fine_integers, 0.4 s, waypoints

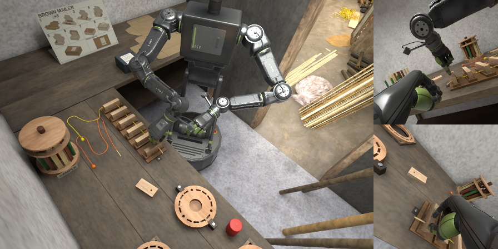R 595 -118 82, -8 -11 -99, 81 -58 0, 6, tips 15 32 124, 16 61 125, 6 43 74, -10 40 66, -22 39 60. L 499 6 76, 41 -49 -77, -76 28 -58, 0, tips 16 -41 124, 24 -50 125, 6 -50 125, -10 -41 60, -22 -40 55. Base. Camera 1202 59 1001, -63 -6 -77, -20 97 9
59547,-11751,8242,27335,14037,-1910,550,1494,3181,12408,1564,6127,12512,582,4335,7435,-1029,4030,6567,-2158,3905,5958,49878,557,7611,-15109,24386,-10260,0,1555,-4148,12363,2359,-5025,12538,589,-4962,12457,-964,-4121,6024,-2156,-4009,5451,0,0,0

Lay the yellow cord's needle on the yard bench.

60597,-9971,4560,26566,13620,-3886,602,1494,3156,12413,1488,6276,12567,569,4314,7420,-1035,4032,6570,-2061,3908,5960,49898,640,7603,-15104,24393,-10252,0,1590,-4346,12245,2331,-4860,12480,581,-4851,12397,-968,-4125,6028,-2132,-4007,5457,-10,-3,0
